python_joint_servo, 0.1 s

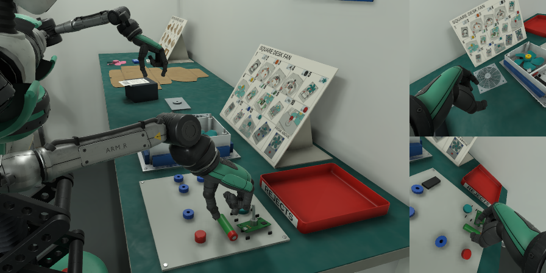R joints 133 96 -123 119 72 -54 24, 490 -389 41, -1 0 -100, 100 7 -1, 13, tips 15 27 124, 15 67 125, 6 44 74, -10 40 66, -22 39 59. L joints 117 89 -88 129 90 -63 42, 465 244 169, -3 -29 -96, -99 10 0, 29, tips 15 -16 125, 15 -77 125, 6 -44 74, -10 -40 66, -21 -39 60. Torso joints 165. Base. Camera 288 -856 433, 29 86 -42, 95 -31 2
right.servo_j([2.313, 1.681, -2.151, 2.070, 1.248, -0.940, 0.423])
right.gripper.move(0.013)
right.move_thumb(0.015, 0.027, 0.124)
right.move_index(0.015, 0.067, 0.125)
right.move_middle(0.006, 0.044, 0.074)
right.move_ring(-0.010, 0.040, 0.066)
right.move_little(-0.022, 0.039, 0.059)
left.servo_j([2.046, 1.553, -1.544, 2.248, 1.576, -1.101, 0.736])
left.gripper.move(0.029)
left.move_thumb(0.015, -0.016, 0.125)
left.move_index(0.015, -0.077, 0.125)
left.move_middle(0.006, -0.044, 0.074)
left.move_ring(-0.010, -0.040, 0.066)
left.move_little(-0.021, -0.039, 0.060)
torso.move(0.165)
base.move(0.000, 0.000, 0.000)

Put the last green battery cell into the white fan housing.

right.servo_j([2.300, 1.681, -2.160, 2.071, 1.235, -0.923, 0.431])
right.move_index(0.015, 0.066, 0.125)
right.move_little(-0.021, 0.039, 0.059)
left.gripper.move(0.030)
left.move_index(0.015, -0.076, 0.125)
